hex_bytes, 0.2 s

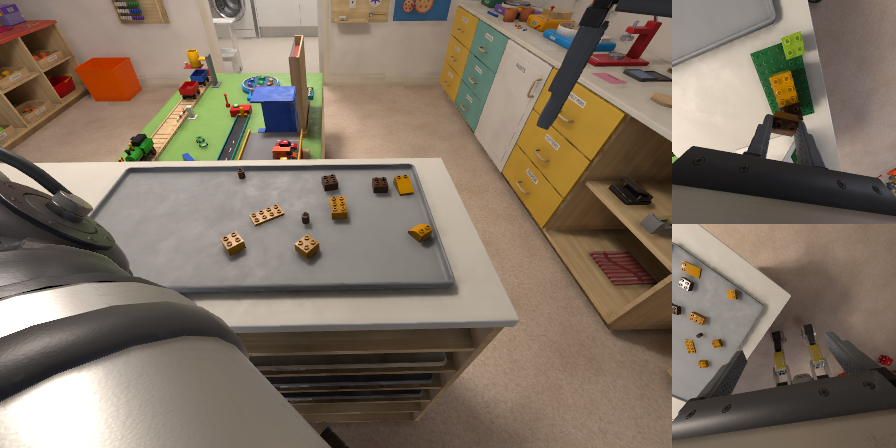R 228 112 202, 0 100 0, 76 0 -65, 110. L -632 302 284, 0 100 0, -51 0 -86, 30. Base. Head 40 46. Camera 429, 0 72 70, 100 0 0

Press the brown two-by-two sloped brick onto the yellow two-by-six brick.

8008008008008008000007838948057F27FC519FFF800800800800800
